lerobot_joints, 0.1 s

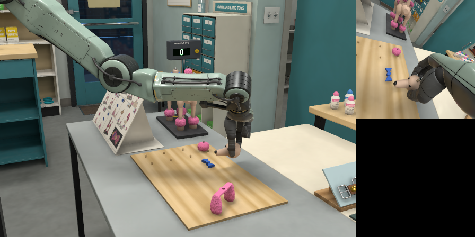R joints 31 47 46 37 -90 -86, 706 -225 866, 1 0 -100, 56 83 0, 42, tips 19 23 149, 31 84 150, 8 84 149, -13 50 71. Torso joints 653. Camera 206 -1209 1327, 29 90 -32, 95 -30 0
{"j1.pos": 30.5, "j2.pos": 46.7, "j3.pos": 46.0, "j4.pos": 37.0, "j5.pos": -89.9, "j6.pos": -85.9, "grip.pos": 37, "thumb_x.pos": 19.1, "thumb_y.pos": 22.9, "thumb_z.pos": 148.7, "index_x.pos": 31.5, "index_y.pos": 84.4, "index_z.pos": 150.4, "middle_x.pos": 8.2, "middle_y.pos": 84.2, "middle_z.pos": 149.4, "ring_x.pos": -13.2, "ring_y.pos": 49.5, "ring_z.pos": 71.0, "t1.pos": 652.8}

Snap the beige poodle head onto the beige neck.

{"j1.pos": 29.6, "j2.pos": 44.0, "j3.pos": 55.7, "j4.pos": 36.8, "j5.pos": -93.4, "j6.pos": -78.6, "grip.pos": 24, "thumb_x.pos": 20.5, "thumb_y.pos": 41.8, "thumb_z.pos": 145.5, "index_x.pos": 30.1, "index_y.pos": 73.9, "index_z.pos": 148.1, "middle_x.pos": 8.0, "middle_y.pos": 77.1, "middle_z.pos": 147.3, "ring_x.pos": -13.2, "ring_y.pos": 50.2, "ring_z.pos": 68.4, "t1.pos": 652.9}
